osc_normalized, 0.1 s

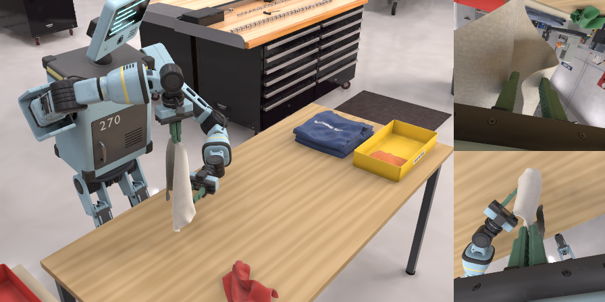R 506 -72 418, -1 0 -100, -25 -97 1, 3. L 522 -50 178, 31 -95 -3, 95 31 -1, 30. Base. Camera 1522 -909 1138, -59 62 -51, 73 68 -2

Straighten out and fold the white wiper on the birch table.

[0.000, 0.000, 0.000, 0.000, 0.000, 0.000, 0.90, 0.000, 0.000, 0.000, 0.000, 0.000, 0.000, 0.45, 0.000, 0.000, 0.000]
